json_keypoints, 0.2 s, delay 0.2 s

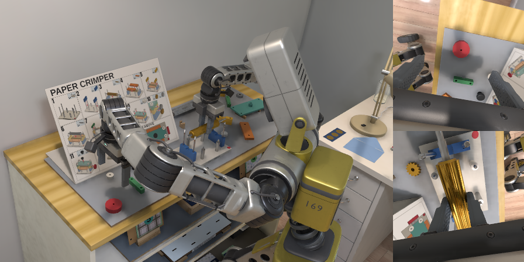R 387 -206 117, 0 0 -100, -94 34 0, 27. L 486 222 169, 0 0 -100, 93 -36 0, 110. Base. Camera -97 1053 1016, 31 -77 -56, -89 -44 10
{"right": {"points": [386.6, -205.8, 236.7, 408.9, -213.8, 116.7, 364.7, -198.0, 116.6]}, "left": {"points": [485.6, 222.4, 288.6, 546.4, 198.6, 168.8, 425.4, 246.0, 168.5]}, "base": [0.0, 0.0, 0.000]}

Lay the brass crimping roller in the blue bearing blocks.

{"right": {"points": [386.5, -206.1, 219.7, 396.2, -209.3, 99.8, 377.3, -202.6, 99.7]}, "left": {"points": [485.3, 222.8, 288.7, 546.2, 199.1, 168.9, 425.1, 246.4, 168.5]}, "base": [-0.1, 0.0, 0.000]}
